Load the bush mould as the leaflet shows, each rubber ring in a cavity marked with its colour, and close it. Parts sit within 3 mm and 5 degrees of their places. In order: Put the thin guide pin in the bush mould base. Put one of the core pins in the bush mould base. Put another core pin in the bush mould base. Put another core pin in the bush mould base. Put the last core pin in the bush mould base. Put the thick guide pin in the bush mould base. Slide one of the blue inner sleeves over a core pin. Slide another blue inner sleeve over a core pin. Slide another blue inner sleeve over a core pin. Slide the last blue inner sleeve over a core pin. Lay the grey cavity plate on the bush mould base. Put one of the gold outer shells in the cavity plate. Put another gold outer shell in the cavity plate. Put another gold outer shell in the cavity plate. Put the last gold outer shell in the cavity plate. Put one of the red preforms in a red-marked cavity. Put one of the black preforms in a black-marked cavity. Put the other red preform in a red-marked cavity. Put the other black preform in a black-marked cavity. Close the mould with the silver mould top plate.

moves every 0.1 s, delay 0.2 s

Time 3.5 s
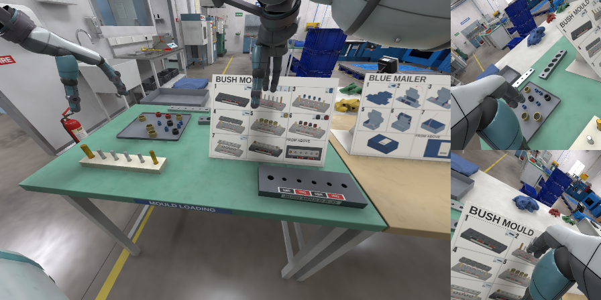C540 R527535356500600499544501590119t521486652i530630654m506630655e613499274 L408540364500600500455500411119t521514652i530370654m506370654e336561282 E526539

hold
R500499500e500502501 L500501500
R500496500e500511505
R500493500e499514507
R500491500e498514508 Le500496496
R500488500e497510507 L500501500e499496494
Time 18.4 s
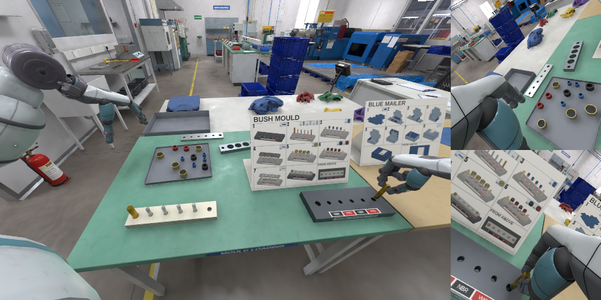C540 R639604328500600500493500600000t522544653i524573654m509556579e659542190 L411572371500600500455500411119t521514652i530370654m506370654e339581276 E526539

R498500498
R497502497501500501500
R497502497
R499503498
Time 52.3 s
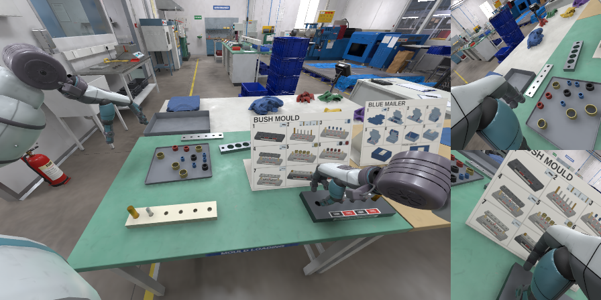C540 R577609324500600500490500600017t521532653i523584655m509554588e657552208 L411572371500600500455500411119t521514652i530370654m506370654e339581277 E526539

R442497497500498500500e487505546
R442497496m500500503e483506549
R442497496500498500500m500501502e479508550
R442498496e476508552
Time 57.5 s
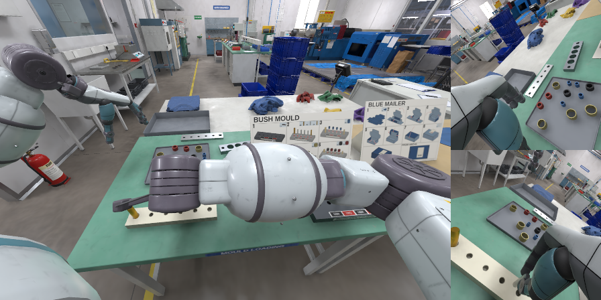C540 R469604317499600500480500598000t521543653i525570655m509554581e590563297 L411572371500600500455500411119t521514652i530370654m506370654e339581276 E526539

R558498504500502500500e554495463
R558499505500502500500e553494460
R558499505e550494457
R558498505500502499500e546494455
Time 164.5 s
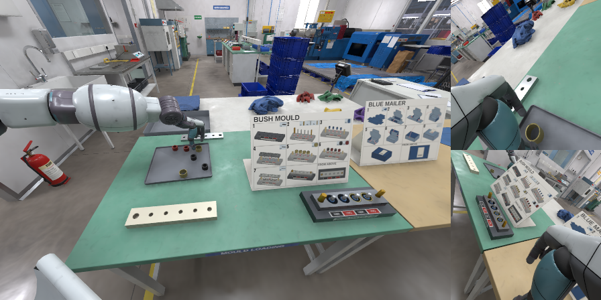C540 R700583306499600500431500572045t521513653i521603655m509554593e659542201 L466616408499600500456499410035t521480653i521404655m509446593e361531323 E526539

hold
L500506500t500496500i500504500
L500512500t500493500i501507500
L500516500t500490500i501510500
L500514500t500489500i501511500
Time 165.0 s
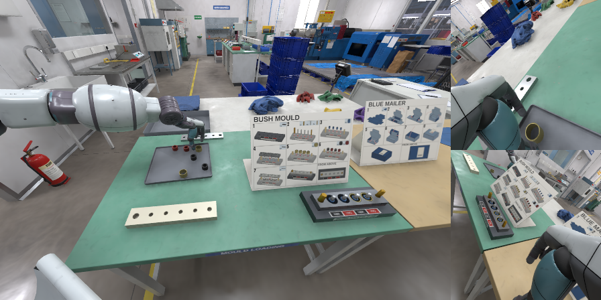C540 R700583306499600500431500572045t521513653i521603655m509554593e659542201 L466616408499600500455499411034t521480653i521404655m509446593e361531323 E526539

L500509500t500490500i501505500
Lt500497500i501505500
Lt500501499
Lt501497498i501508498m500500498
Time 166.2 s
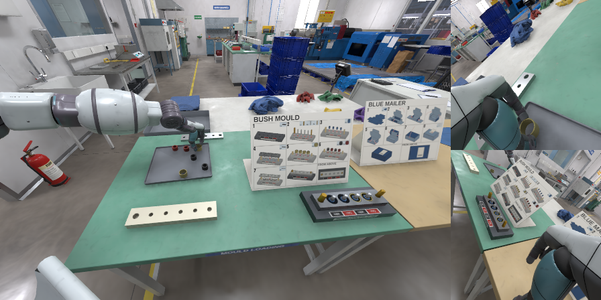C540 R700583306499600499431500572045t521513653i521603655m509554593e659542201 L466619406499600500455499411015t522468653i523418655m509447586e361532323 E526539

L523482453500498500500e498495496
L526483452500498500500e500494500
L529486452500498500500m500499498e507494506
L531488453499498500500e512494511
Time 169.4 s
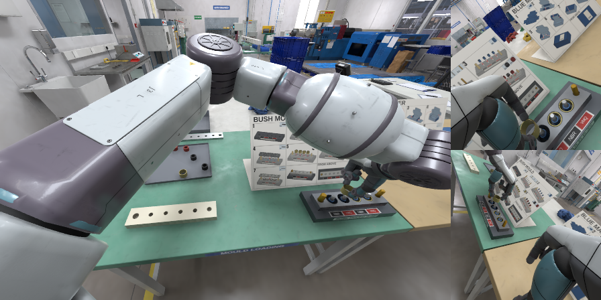C540 R700583306499600499431500572045t521513653i521603655m509554593e659542201 L604601325499600500475500403016t522468653i523418655m509444579e494518345 E526539

hold
hold
L500500500500499500500
hold
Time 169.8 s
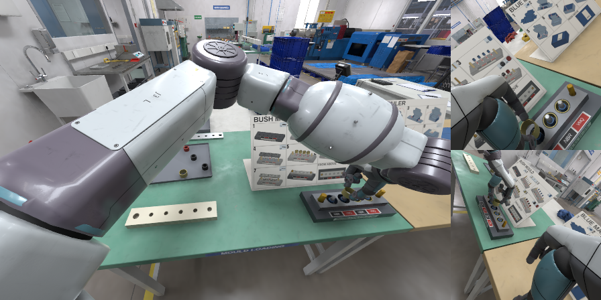C540 R700583306499600499431500572045t521513653i521603655m509554593e659542201 L606604325500600500474500403016t522468653i523418655m509444579e496520344 E526539

hold
L499505501501500499500
L499511500501500498500
L499514500501498498500
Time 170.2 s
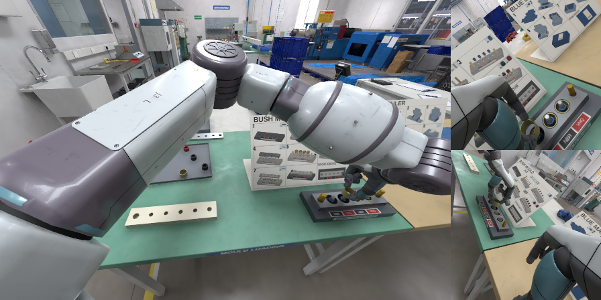C540 R700583306499600500431500572045t521513653i521603655m509554593e659542201 L606604325500600500475500403016t522468653i523418655m509444579e496520344 E526539

L500512500500495499500
L500508500500490500500e512506495
L500505499500484500500e515504493
L500502499500481500500e518503491
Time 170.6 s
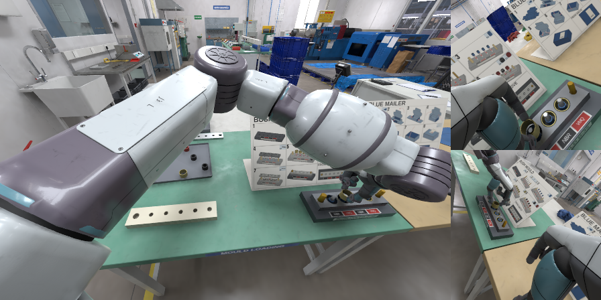C540 R700583306499600499431500572045t521513653i521603655m509554593e659542201 L606609326502600501478501402016t522468653i523418655m509444579e497523345 E526539

L500501499500480500500
L500501499500480500500
L500502499500480500500
L500501500500480501500e517518492
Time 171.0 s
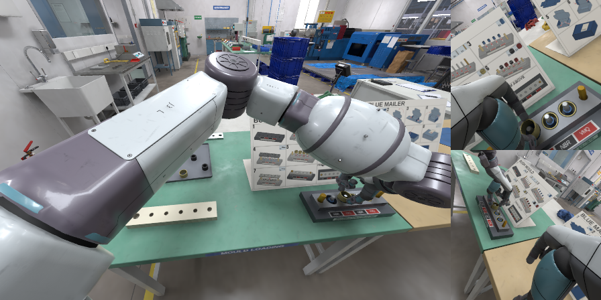C540 R700584306499600500431500573045t521513653i521603655m509554593e659542201 L605610326502600501502501400016t522468653i523418655m509444579e503526342 E526539

L500502500501481501500e513526494
L500505499500486501500t502490498e509528496
L500506500500492500500e504522498
L500506501e502513499
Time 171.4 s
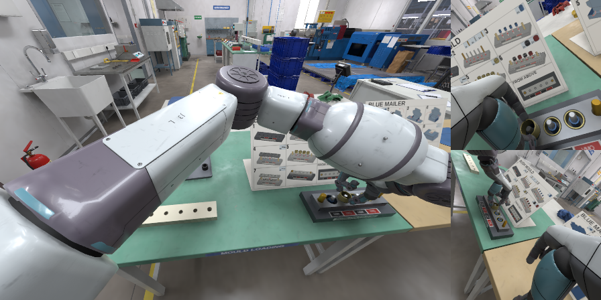C540 R700584306499600499431500572045t521513653i521603655m509554593e659542201 L605610325502600502527501404016t522468653i523418655m509444579e509533339 E526539

hold
hold
hold
L501498501500500500500
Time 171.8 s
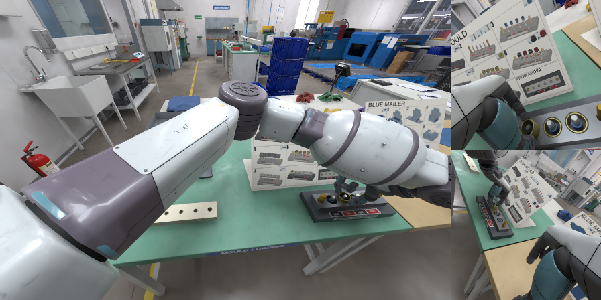C540 R700584306499600500431500572045t521513653i521603655m509554593e659542201 L605612325502600502537501407016t521468653i523418655m509444579e510539339 E526539

L500494501500500501500
L501495501499500505500
L503497501499500509500
L504499500499500511500
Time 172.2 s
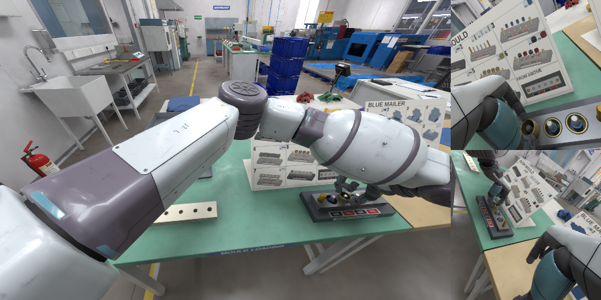C540 R700584306499600499431500572045t521513653i521603655m509554593e659542201 L605611325501600502537501407017t522468653i523418655m509444579e510538339 E526539

L504499500499501511500
L503501500499505508500
L501501500499509503500
L499501500500512500500e492500506
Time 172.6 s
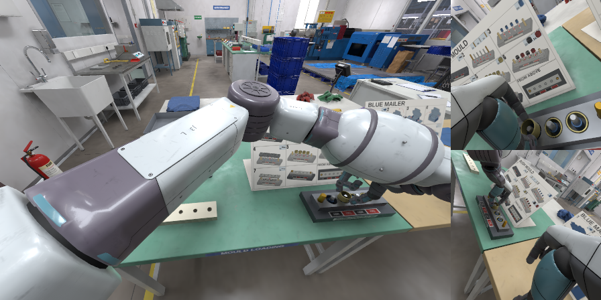C540 R700584306499600499431500572045t521513653i521603655m509554593e659542201 L606610325489599501537504407017t522468653i523418655m509444579e516537334 E526539

L499501500500513500500
L500502499500516500500
L501501500500518500500
L500501500500520500500
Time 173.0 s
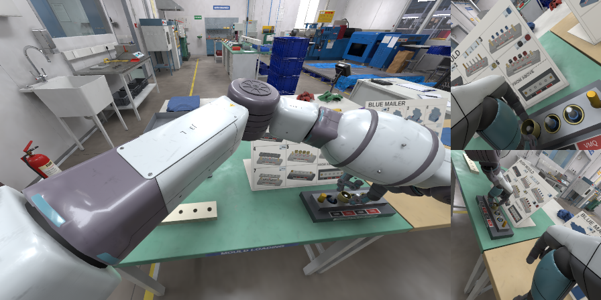C540 R700584306499600499431500572045t521513653i521603655m509554593e659542201 L606611325485599502522505403017t522468653i523419655m509444579e515536335 E526539

L499501500500520499500
L499501500500520499500
L499501500500518500500e484491509
L500502500500514500500
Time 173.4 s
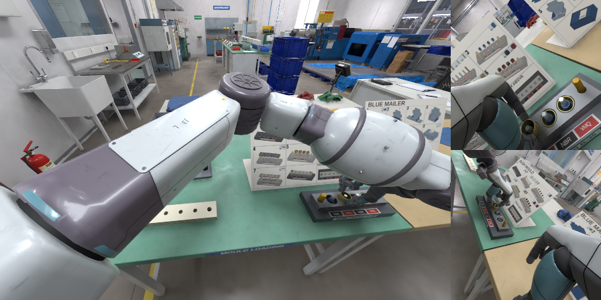C540 R700584306499600500431499572045t521513653i521603655m509554593e659542201 L606611325485599506496506400017t523468653i523419655m509444579e509534339 E526539

L500504500500508500500
hold
L501502500499501499500
hold
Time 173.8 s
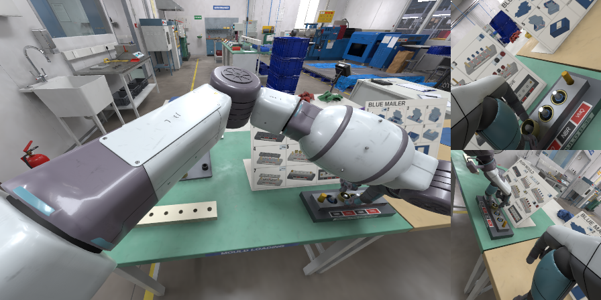C540 R700583306499600500431499572045t521513653i521603655m509554593e659542201 L606612325487599509476506403017t523468653i523419655m509444579e505532342 E526539

L500501501500500500500
hold
L500502500t501495499i501505499
Lt499500500i500499500
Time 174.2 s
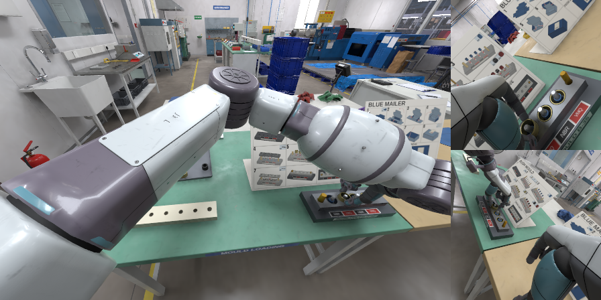C540 R700583306499600500431500572045t521513653i521603655m509554593e659542201 L606612325487599508475505403017t522468653i523419655m509444579e504532342 E526539

hold
L500502501t500501500
Lt500501500i500499500
Lt500501500
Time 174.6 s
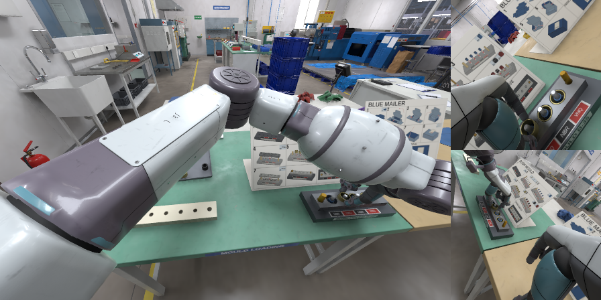C540 R700583306499600500431500572045t521513653i521603655m509554593e659542201 L606612325487599508475505403019t522469653i523417655m509444579e504532342 E526539

L500500500t500505500i499495500m500500501
L500497500t500510500i499491500m500501506
L496490500500501500500t500512500i499489500m500500507
L489480501500502500500t499506500m500500507e487486506
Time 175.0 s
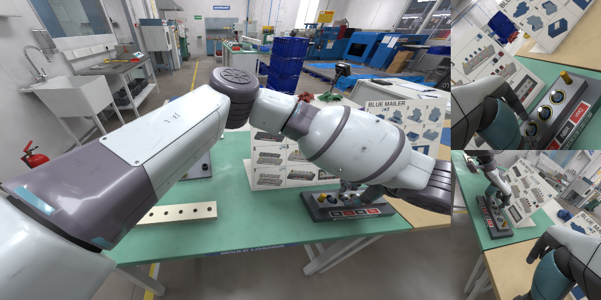C540 R700583306499600500431500572045t521513653i521603655m509554593e659542201 L606612325487599508475505403021t522471653i523415655m509444579e504532342 E526539

L476474502500505499500m500500507e473480512
L461475504499508498500m500501506e455481519
L449481506498511498500t500499500m500501505e440485523
L443488507498512499500e434489522
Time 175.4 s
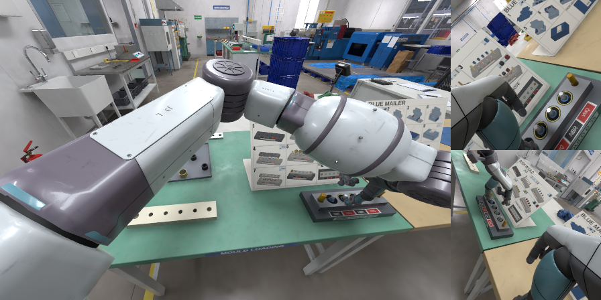C540 R700584306499600500431499572045t521513653i521603655m509554593e659542201 L602605326488599509472505404036t521481653i522404655m509444587e499527344 E526539

L441492507498513499500e429492519
L440496506498513499500e424494516
L440498507497513499500e422496511
L440501507497513499500e419502507
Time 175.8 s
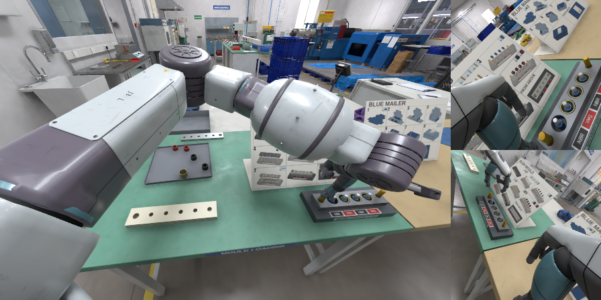C540 R700583306499600499431500572045t521513653i521603655m509554593e659542201 L581600328492599509457505410035t521480653i522404655m509445592e474522353 E526539

L440502509497513499500e417503501
L440503509498513499500e414505496
L441504510498512499500e413505490
L441506510497512500500e413509484
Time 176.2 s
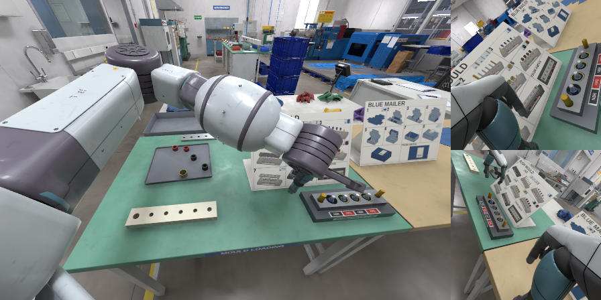C540 R700584306499600500431499572045t521513653i521603655m509554593e659542201 L557600331495600507441503419035t521480653i522404655m509445592e441522357 E526539

L442503512497511499500e415506476
L441508512497511500500e417511470
L442506514498510499500e420508464
L442508514498509500500
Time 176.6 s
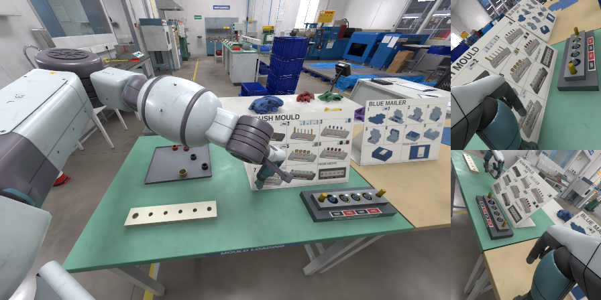C540 R700583306499600499431500572045t521513653i521603655m509554593e659542201 L533600335498600505428502431035t521480653i522404655m509445592e406524351 E526539

L442510515498508500500
L444507517498508500500
L444509518498507500500e441511451
L444509519499506500500
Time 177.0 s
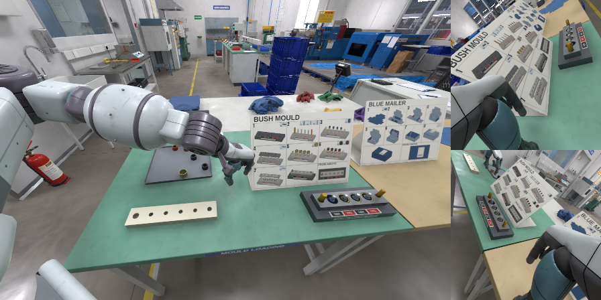C540 R700583306499600500431499572045t521513653i521603655m509554593e659542201 L510604341499600503419501441035t521480653i522404655m509445592e375529335 E526539

L445510520499505500500
L445511521499505500500
L446511523499504500500
L446511523499503501500
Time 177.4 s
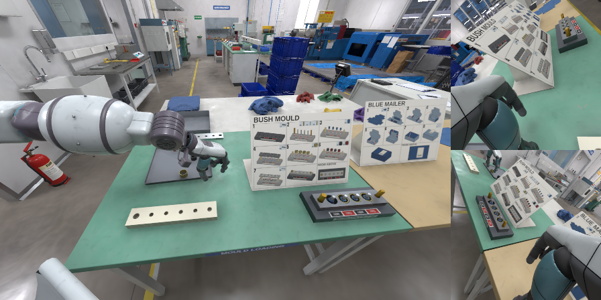C540 R700584306499600500431499572045t521513653i521603655m509554593e659542201 L488608349500600501414501448035t521480653i522404655m509445592e353535315 E526539

L449511522499503501500
L455510521
L464510517
L474509513
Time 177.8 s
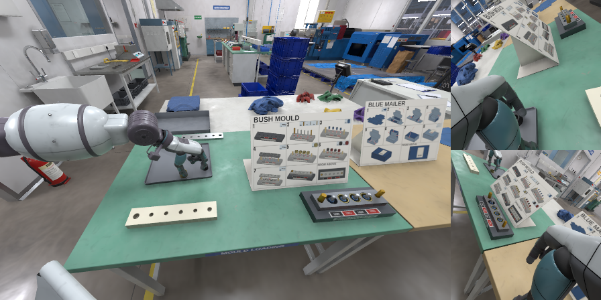C540 R700584306499600500431499572045t521513653i521603655m509554593e659542201 L466612358500600500412500453035t521480653i522404655m509445592e341540298 E526539

L485507508
L494504503
hold
hold
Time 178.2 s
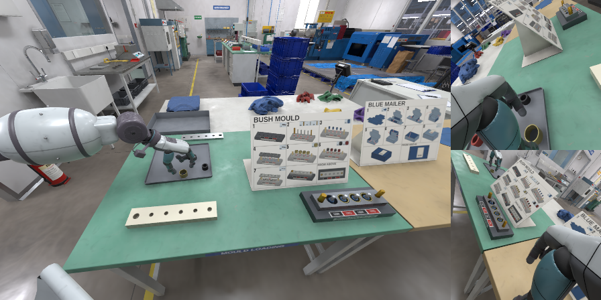C540 R700584306499600500431499572045t521513653i521603655m509554593e659542201 L455616364500600500411500454035t521480653i522404655m509445592e338541292 E526539

hold
hold
L500506501t500497500i500504500
L500511501500501499500t500493500i501508500
L500514500t500490500i501510500
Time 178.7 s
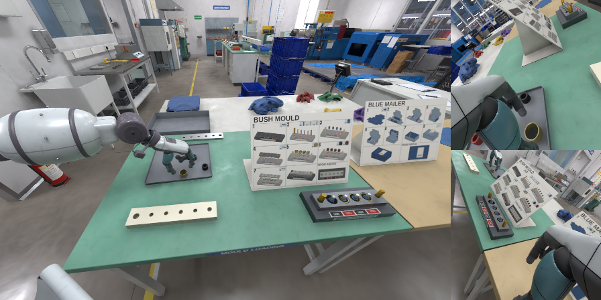C540 R700584306499600500431500572045t521513653i521603655m509554593e659542201 L455616364500600500411500453035t521480653i522404655m509445592e338541292 E526539

L500512500t500489500i501511500
L500508500t500490500i500506500
Lt500497500i501505500
Lt500501499i501504499
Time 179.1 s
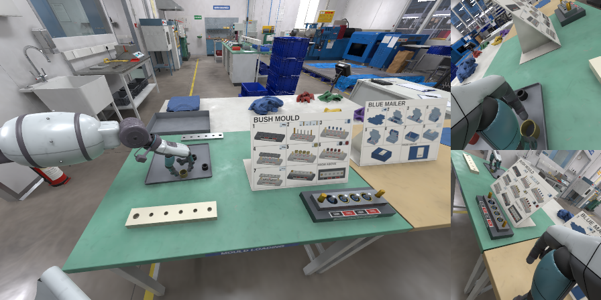C540 R700584306499600499431500572045t521513653i521603655m509554593e659542201 L455621364501600500411500454018t521469653i523416655m509445592e338541293 E526539

Lt500497499i501509498m500500498
Lt501491498i501512497m500501496
Lt501488498
L500496500t501487497i501511497m500500496
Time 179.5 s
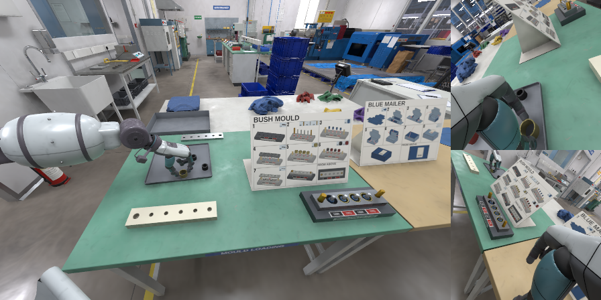C540 R700584306499600500431500572045t521513653i521603655m509554593e659542201 L455622364501600500411500454017t521470653i523419655m509445591e338541293 E526539

L502491499m500500496
L509485497500498500500m500500496
L519481493500496500500m500500496
L531479489500494500500
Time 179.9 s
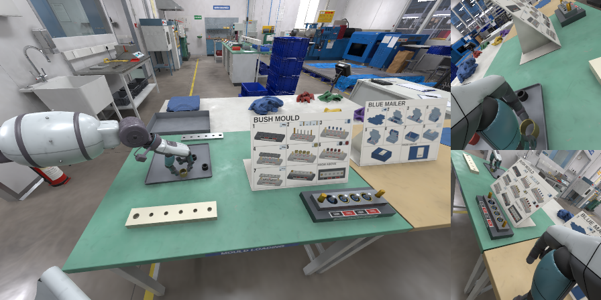C540 R700584306499600499431500572045t521513653i521603655m509554593e659542201 L455620364501600500411500454016t521468653i523419655m509446586e338541293 E526539

L541480485500492501500t501489498m500500496
L548482484500491500500
Re500500499 L551484483500490500500e525488539
L551485482500490500500m500499498e530484543
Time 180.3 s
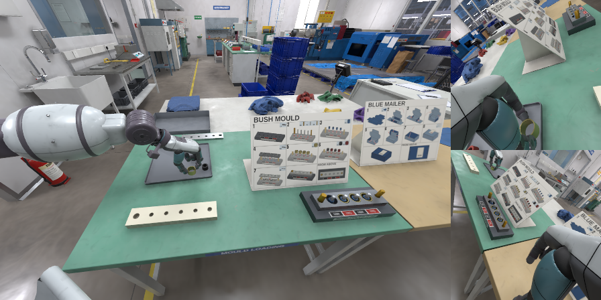C540 R700584306499600500431500572045t521513653i521603655m509554593e659542201 L466612360500600500415500447016t521468653i523419655m509446582e341540299 E526539

L553484481501490500500e536481547
L554486480500490500500e543482549
L552489481500491500500e546483549
L552489482500491499500e552484547
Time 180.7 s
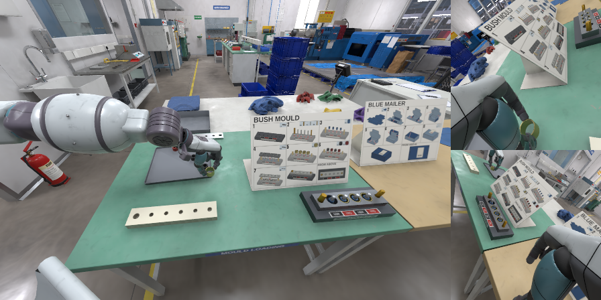C540 R700584306499600499431500572045t521513653i521603655m509554593e659542201 L488605352500600500424500435016t521469653i523419655m509445579e353534315 E526539

L552490483500491499500e557486546
L552491483500491500500e562485544
L553491483500491500500e568486542
L553491483500491500500e571487537
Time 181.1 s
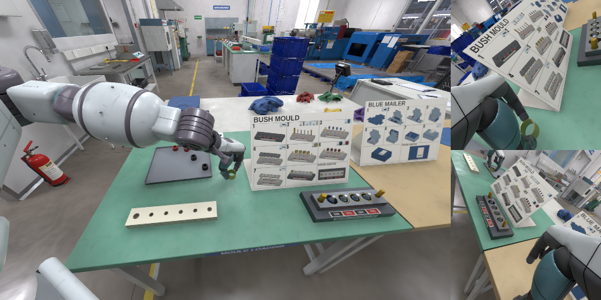C540 R700584306499600499431500572045t521513653i521603655m509554593e659542201 L509601344500600500433500426016t521469653i523419655m509445579e374528334 E526539

L554491484500491500500e573488532
L553495485500491500500e575490527
L554494486501491500500e575489522
L554494486501491500500e576489516
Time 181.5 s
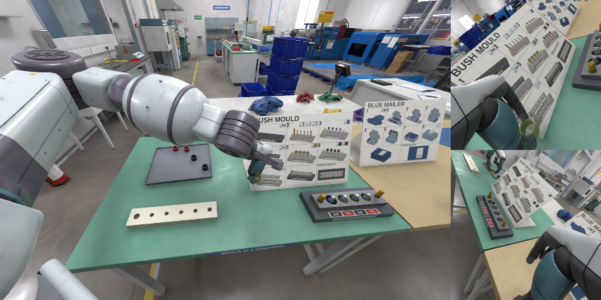C540 R700584306499600499431500572045t521513653i521603655m509554593e659542201 L530599337500600500443500418016t521469653i523419655m509445579e402523349 E526539

L554496486500491500500e575492511
L554497487500492500500e571497507
L554497489501492499500e570498502
L554499490501492499500e568499498
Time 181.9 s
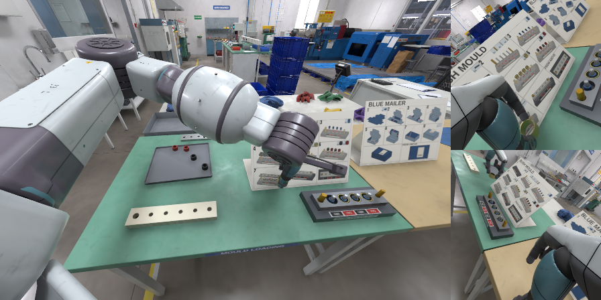C540 R700583306499600499431500572045t521513653i521603655m509554593e659542201 L552596332500600500454500411016t521469653i523419655m509445579e433518355 E526539

L554502490500492500500e566501495
L555504491500492500500e565506492
L554506492501492500500e562505489
L548511493501493499500e555510488
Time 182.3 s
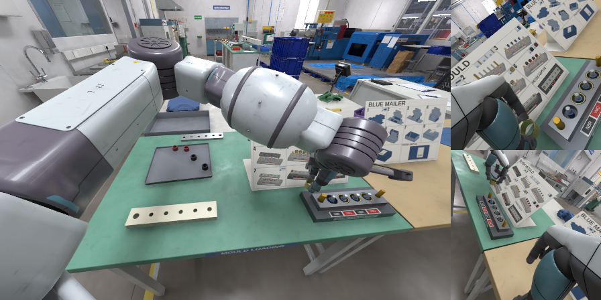C540 R700583306499600499431500572045t521513653i521603655m509554593e659542201 L574596327499600500465500406016t521469653i523419655m509445579e460518355 E526539

L540512495501494499500e544511489
L525517497e528514493
L514514500500498499500e515509496
L505510501e507506498
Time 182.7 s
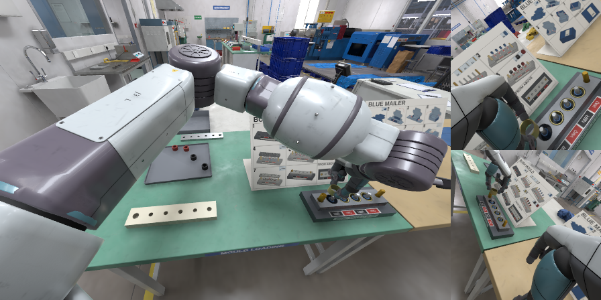C540 R700583306499600499431500572045t521513653i521603655m509554593e659542201 L592600324499600501474500403016t521469653i523419655m509445579e483522350 E526539

Le501503500
hold
hold
hold
